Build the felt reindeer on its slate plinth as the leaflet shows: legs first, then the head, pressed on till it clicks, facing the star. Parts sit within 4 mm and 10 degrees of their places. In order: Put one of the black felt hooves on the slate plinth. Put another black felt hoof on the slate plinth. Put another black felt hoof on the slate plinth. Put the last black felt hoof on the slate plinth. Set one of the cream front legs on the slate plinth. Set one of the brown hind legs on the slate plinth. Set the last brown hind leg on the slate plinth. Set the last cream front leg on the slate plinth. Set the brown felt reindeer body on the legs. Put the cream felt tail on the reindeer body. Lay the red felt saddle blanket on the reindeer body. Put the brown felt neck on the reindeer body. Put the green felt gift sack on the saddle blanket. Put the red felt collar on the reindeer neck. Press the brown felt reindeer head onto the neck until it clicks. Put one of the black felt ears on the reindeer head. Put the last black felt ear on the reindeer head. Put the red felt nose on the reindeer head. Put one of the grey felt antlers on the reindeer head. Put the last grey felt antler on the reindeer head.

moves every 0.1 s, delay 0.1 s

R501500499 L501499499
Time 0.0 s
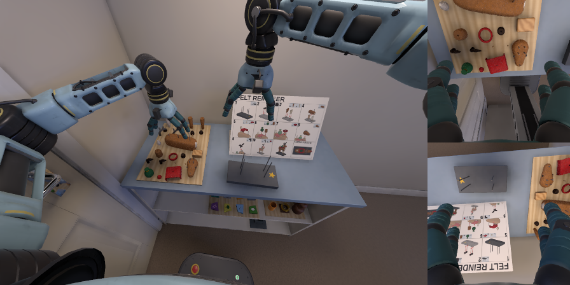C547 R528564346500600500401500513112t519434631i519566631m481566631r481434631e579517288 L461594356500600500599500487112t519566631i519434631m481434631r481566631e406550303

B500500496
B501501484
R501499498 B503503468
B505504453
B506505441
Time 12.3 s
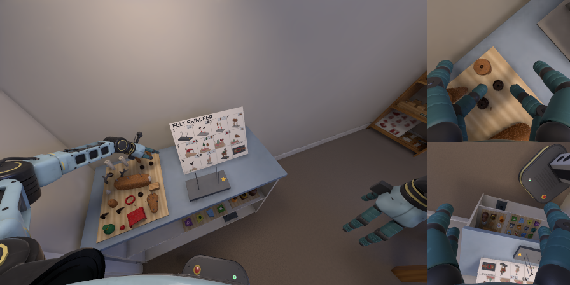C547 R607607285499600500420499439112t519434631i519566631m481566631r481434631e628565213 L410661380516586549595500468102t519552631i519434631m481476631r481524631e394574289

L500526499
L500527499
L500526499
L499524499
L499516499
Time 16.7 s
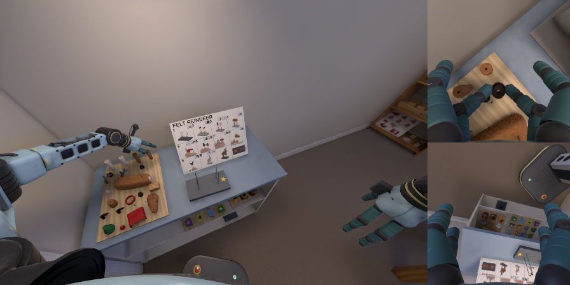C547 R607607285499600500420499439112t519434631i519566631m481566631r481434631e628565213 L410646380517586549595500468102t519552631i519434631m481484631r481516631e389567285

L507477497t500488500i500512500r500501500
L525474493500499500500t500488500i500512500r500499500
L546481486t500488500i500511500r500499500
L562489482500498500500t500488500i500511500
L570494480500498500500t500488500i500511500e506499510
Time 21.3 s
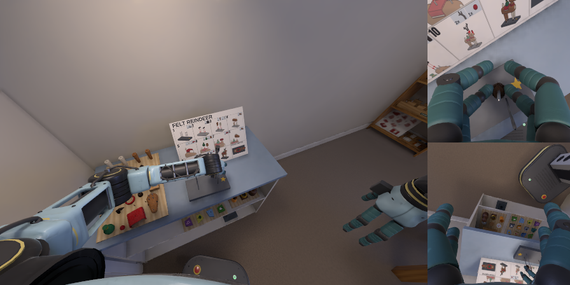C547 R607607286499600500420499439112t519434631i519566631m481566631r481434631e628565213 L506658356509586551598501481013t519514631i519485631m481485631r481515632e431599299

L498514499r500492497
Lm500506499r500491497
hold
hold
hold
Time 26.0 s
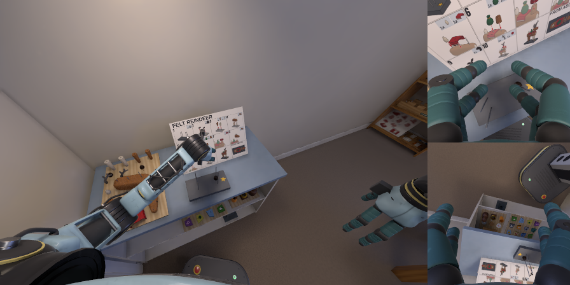C547 R607607286499600500420499439112t519434631i519566631m481566631r481434631e628565213 L485635359500584554600501498030t519523631i519477631m481477631r481523631e430612282

L427518511502483501500e465499481
L427519510502482501500e468498481
L427519510503482501500e471496482
L428519511503482501500e473495483
L427519511503483501500
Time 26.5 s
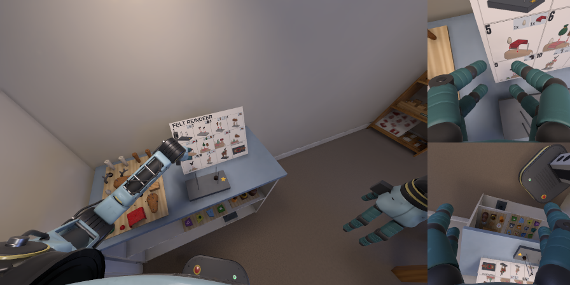C547 R607607286499600500420499439112t519434631i519566631m481566631r481434631e628565213 L457642363487583554598501521030t519523631i519477631m481477631r481523631e417611274

L428518511503483501500
L427518510502483501500
L428519510502482501500e484494491
L428519510502482501500e486493494
L428519511503482501500e488493497
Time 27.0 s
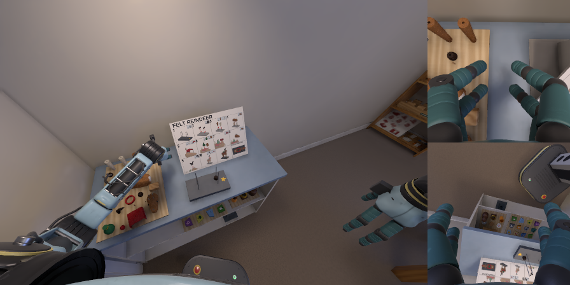C547 R607607286499600500420499439112t519434631i519566631m481566631r481434631e628565213 L429650368474581552590501543030t519523631i519477631m481477631r481523631e410609270

L428519511503483501500
L429519511503483501500
L434523509502484501500
L443529508502486501500
L460534505502490501500
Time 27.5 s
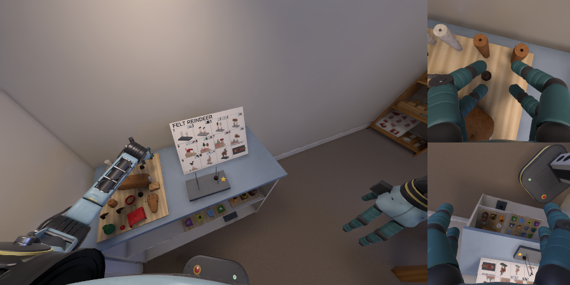C547 R607607286499600500420499439112t519434631i519566631m481566631r481434631e628565213 L401659372462580547578500562030t519523631i519477631m481477631r481523631e409608271

L478534502e508502507
L492526500e506502505
L499515499
hold
hold
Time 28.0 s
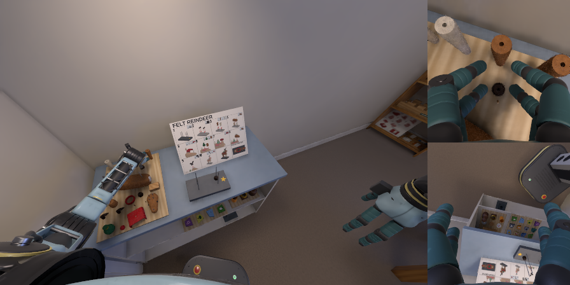C547 R607607286499600500420499439112t519434631i519566631m481566631r481434631e628565213 L396668372459579546575500566030t519523631i519477631m481477631r481523631e411608272

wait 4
L501499499
hold
hold
hold
L499506500
L498513500499500500500
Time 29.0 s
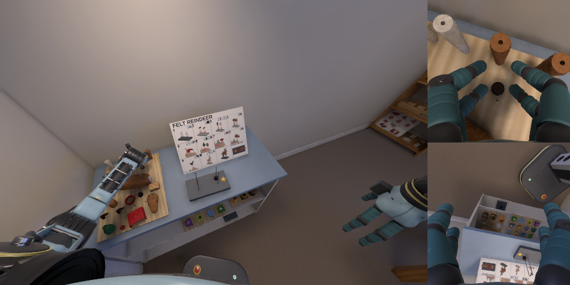C547 R607607286499600500420499439112t519434631i519566631m481566631r481434631e628565213 L396668372459579546575500566030t519523631i519477631m481477631r481523631e411608272

L499517500
L499518499
L500513498
hold
hold
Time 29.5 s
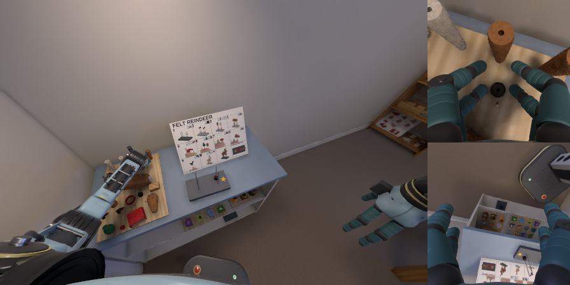C547 R607607286499600500420499439112t519434631i519566631m481566631r481434631e628565213 L396674372459579546575501566030t519523631i519477631m481477631r481523631e413609274

hold
hold
Lt500495500i500506500m500505500r500495500
hold
Lt500495500r500495500
Lt500495500i500505500m500505500r500495500
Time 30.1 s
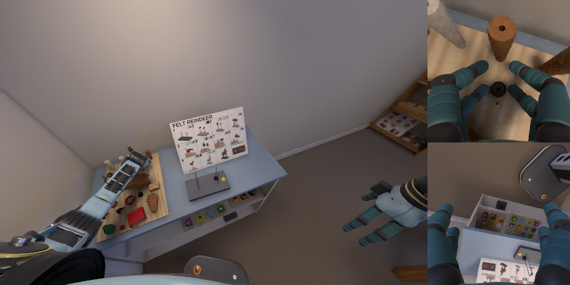C547 R607607286499600500420499439112t519434631i519566631m481566631r481434631e628565213 L396674372459579546575501566021t519519631i519481631m481480631r481519631e413609274

Lt500496500m500505500r500496500
Lt500499499i500503499m500502499r500497499
Lt500497498i500507497m500507497r500492497
Lt500494497i500511495m500511495r500487495
L500493500i500510496m500512496
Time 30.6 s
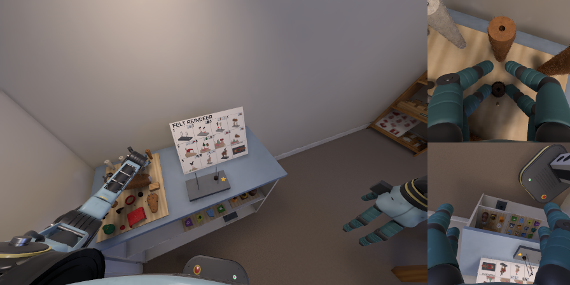C547 R607607286499600500420499439112t519434631i519566631m481566631r481434631e628565213 L396674372459579546575501566010t519514630i519488630m481483630r481516631e413609274

L500483500m500511496r500488495
L501468499t500499500
L504456498500501500500
L516453495500502500500e486494492
L533458491500504500500e491498492
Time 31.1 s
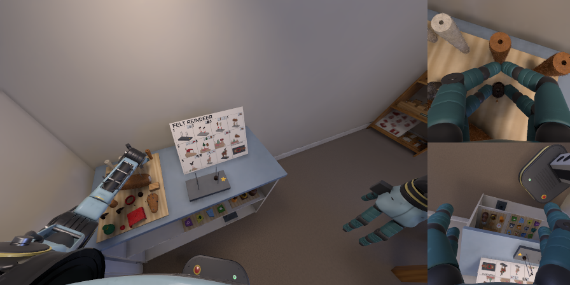C547 R607607286499600500420499439112t519434631i519566631m481566631r481434631e628565213 L397663372460579546576500565000t519510628i519495627m481485630r481514630e410608271

L549468487500505500500e498503492
L560477484500506500500e506507493
L565483483500506499500e512509495
L567485482500506499500e516510497
L569487482500507499500e519511500
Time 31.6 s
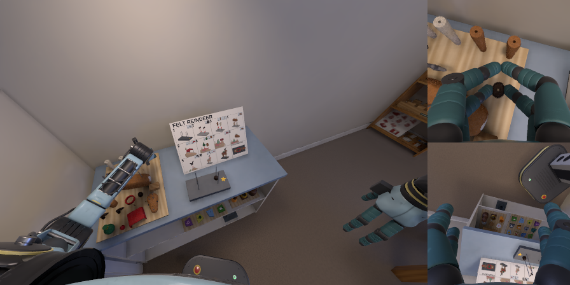C547 R607607286499600500420499439112t519434631i519566631m481566631r481434631e628565213 L417653368463579549580500560000t519510628i519495627m481485630r481514630e411610268

L569486482500507500500e521511503
L569487483500507500500e529515502
L569486483500507500500e536517501
L568486483500507500500
L568486483500507500500
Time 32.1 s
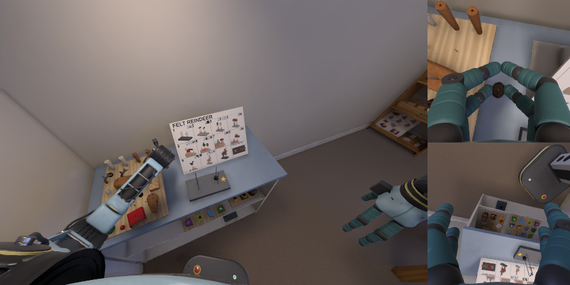C547 R607607286499600500420499439112t519434631i519566631m481566631r481434631e628565213 L444648361467579552585501552000t519510628i519495627m481485630r481514630e422616269

L568486482500507500500
L568486482500507499500e543510502
L567487482500507499500r500490496e545508502
L567487483500507499500e549507499
L567486483500507500500e551504498
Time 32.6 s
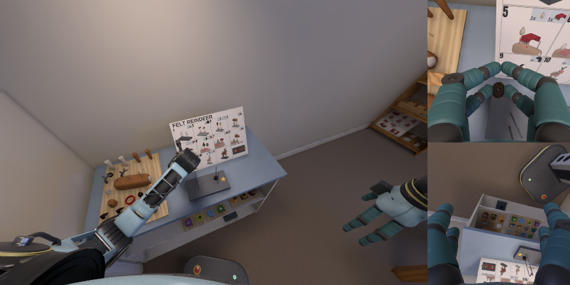C547 R607607286499600500420499439112t519434631i519566631m481566631r481434631e628565213 L471643355473579555590500544000t519510628i519495627m481485630r481514630e438619270

L567486483500507500500e554502495
L567486482500507500500e554499494
L567486482500507500500
L559490484500506499500
L545497488500505499500e526494503
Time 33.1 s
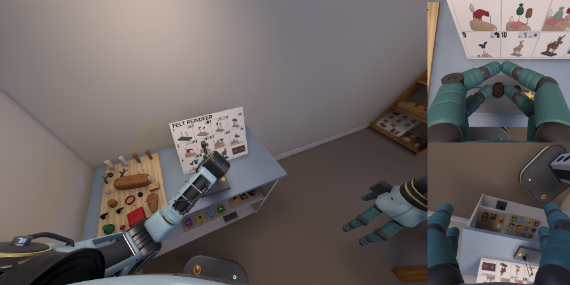C547 R607607286499600500420499439112t519434631i519566631m481566631r481434631e628565213 L497638349477579557593501536000t519510628i519495627m481485630r481514630e458619269

L528503492e512496505
hold
hold
hold
hold
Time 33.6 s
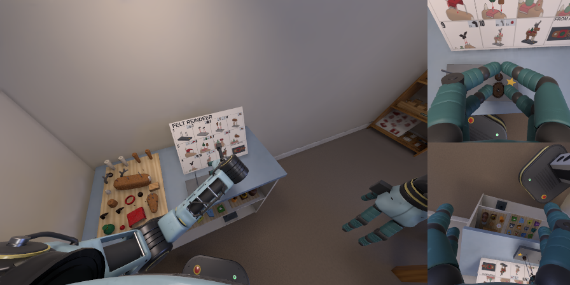C547 R606607286499600500421499439112t519434631i519566631m481566631r481434631e628565213 L507638347480579558595500532000t519510628i519495627m481485630r481514630e461618270

hold
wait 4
L498503500500500501500
L499507501
L499510501
L499510500
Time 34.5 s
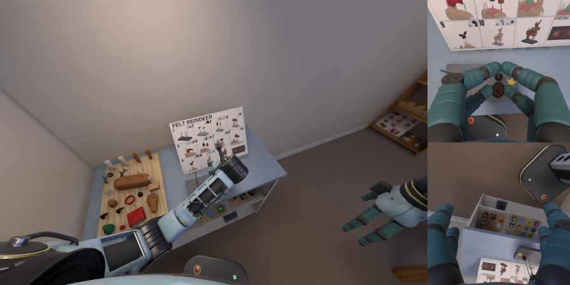C547 R606607286499600500420499439112t519434631i519566631m481566631r481434631e628565213 L507640347479579558595501532000t519510628i519495627m481485630r481514630e461618270

L499512499
L498515499
L499522499500500500500
L499529499
L499535499
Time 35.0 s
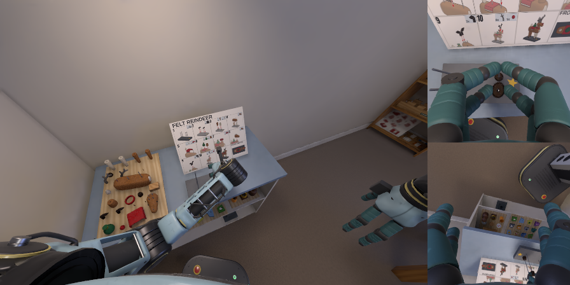C547 R606607286499600500420499439112t519434631i519566631m481566631r481434631e628565213 L507646347479579558595501533000t519510628i519495627m481485630r481514630e460619269

L499537499
L498538499e496501499
L499540501
L499539501
L499536500
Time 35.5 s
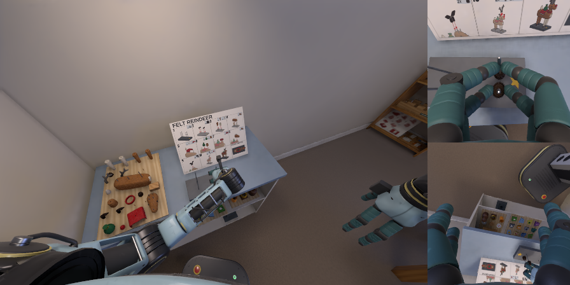C547 R607607286499600500420499439112t519434631i519566631m481566631r481434631e628565214 L507661348478579558594502533000t519510628i519493627m481486630r481514630e459619268

L499528499
L499521499
hold
L499506500
hold
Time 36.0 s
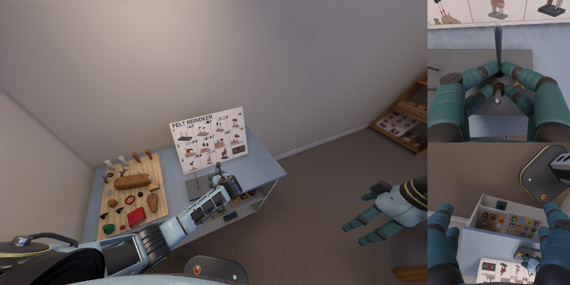C547 R607607286499600500420499439112t519434631i519566631m481566631r481434631e628565214 L507670347479579558594501533001t519510628i519493628m481486629r481514630e460619267

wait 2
Li500503499
Lt500503501i500499501m500505499r500494498
Lt500508502i500491502m500497500r500502500
Lt500511503i500486503m500493502r500507501
Lt500509502i500487503m500492502r500507501
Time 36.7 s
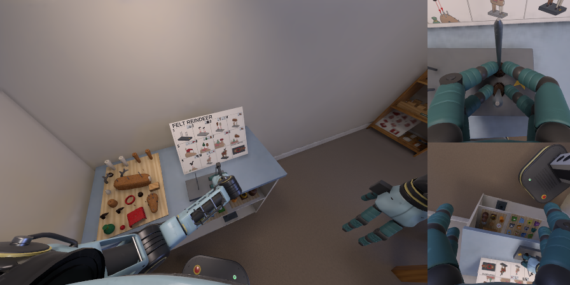C547 R607607286499600500420499439112t519434631i519566631m481566631r481434631e628565213 L507671347479579558595501532014t519517630i519486630m481483630r481517630e460619267

Lm500494501r500506501
Lm500497500r500503500
Lt500501500i500499500
hold
hold
L499487499t500501500i500499500m500499500r500501500
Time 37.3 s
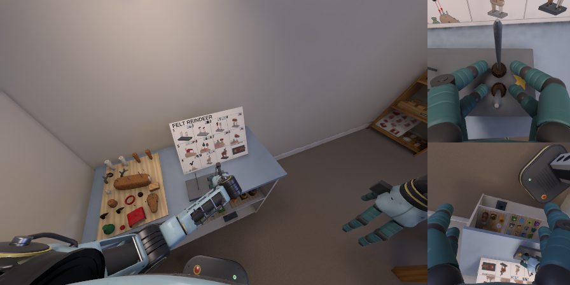C547 R606607286499600500420499439112t519434631i519566631m481566631r481434631e628565213 L507671347479579558595501532027t519522631i519478631m481478631r481522631e460619267

L499474499
L499458499t500501500e498500503
L499447499i500499500
L499440500
L499438500
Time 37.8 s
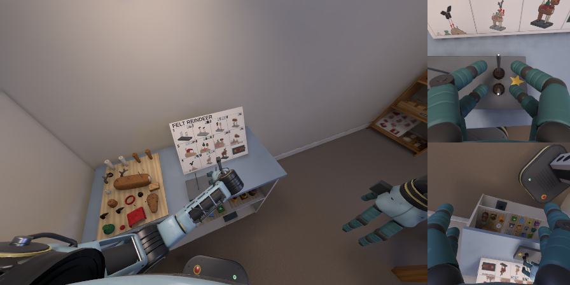C547 R607607286499600500420499439112t519434631i519566631m481566631r481434631e628565213 L507655347480579558595501532029t519523631i519477631m481477631r481523631e459619268

L496437501
L491438502e505494514
L477444507499498500500e499495514
L462455511498497500500e497498507
L446471517498496499500e490502502
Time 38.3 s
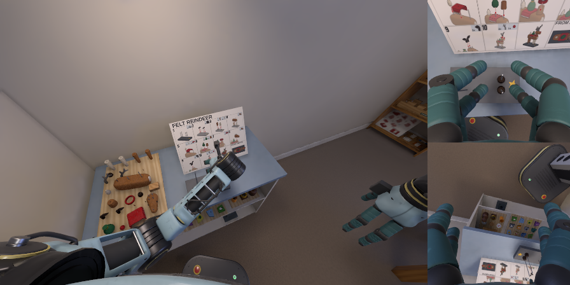C547 R606607286499600500420499439112t519434631i519566631m481566631r481434631e628565213 L502633349479580557594501533030t519523631i519477631m481477631r481523631e459618271

L436487519497495499500e481504499
L429498521498495499500e473505500
L427503521497495499500e469503501
L426505520498495499500e468502501
L426505519498495499500e468501502
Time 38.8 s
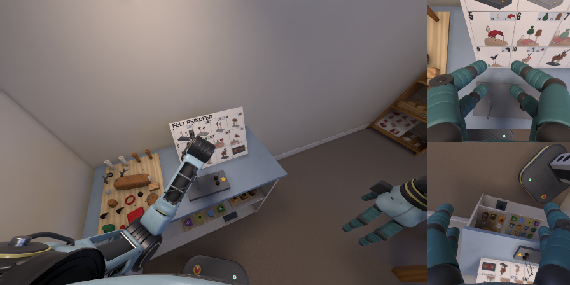C547 R607607286499600500420499439112t519434631i519566631m481566631r481434631e628565213 L476631357478582552592500538030t519523631i519477631m481477631r481523631e450619271

L426506517498495499500e468500501
L425506516497495499500e469499501
L425506514497495499500e470498501
L425506512497495499500e471497501
L425506510498495499500e471496500
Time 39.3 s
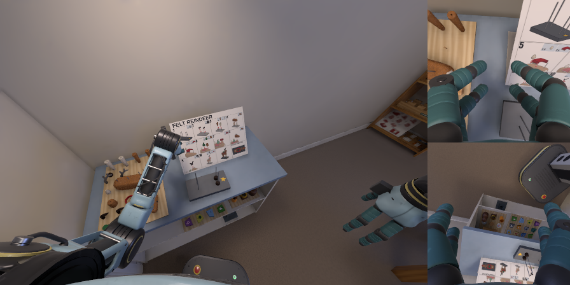C547 R607607286499600500420499439112t519434631i519566631m481566631r481434631e628565213 L447633363477585547590500544030t519523631i519477631m481477631r481523631e438619271

L424506508498495499500e472495500
L424506506497495499500e472494500
L424506504497495499500e473493501
L424506502497495499500e473492501
L424506501498495498500e473491501
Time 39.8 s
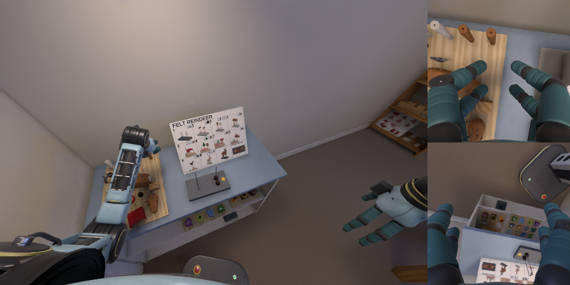C547 R607607286499600500420499439112t519434631i519566631m481566631r481434631e628565213 L415636365475587542586500551030t519523631i519477631m481477631r481523631e427617271

L424506499498495498500
L424506497498495499500
L425505495497495499500
L425505493497495499500
L425505492498495499500
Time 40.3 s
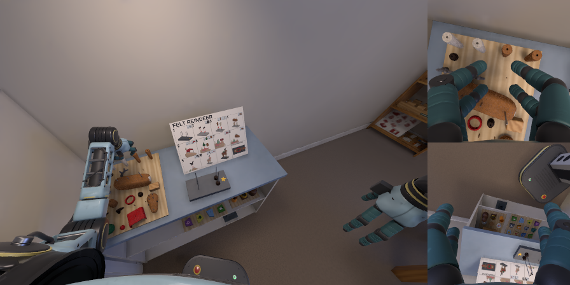C547 R607607286499600500420499439112t519434631i519566631m481566631r481434631e628565213 L388639364475589537583500555030t519523631i519477631m481477631r481523631e417612272

L425506491498495499500e473482506
L426506490498496499500
L429507490498496499500
L445513492498497499500
L464518494
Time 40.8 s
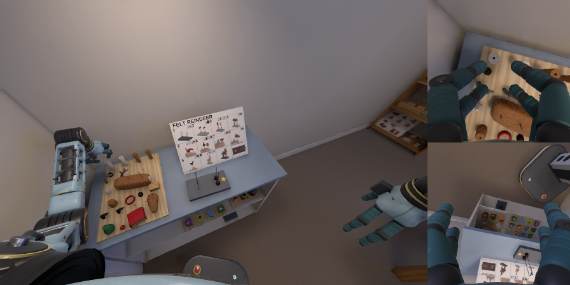C547 R607607286499600500420499439112t519434631i519566631m481566631r481434631e629565213 L360642361476591533580500560030t519523631i519477631m481477631r481523631e408605275

L482516497
L493510498500499501500
hold
hold
hold
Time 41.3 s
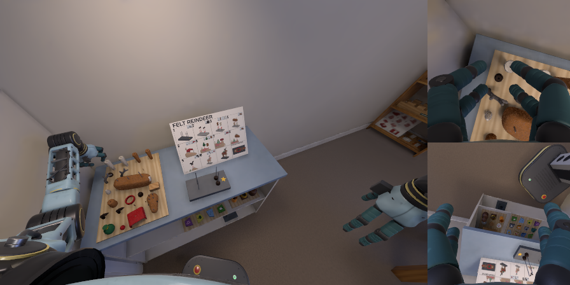C547 R607607286499600500420499439112t519434631i519566631m481566631r481434631e629565213 L355646360475591532579500561030t519523631i519477631m481477631r481523631e407603276

hold
hold
hold
L501499499
L502499499
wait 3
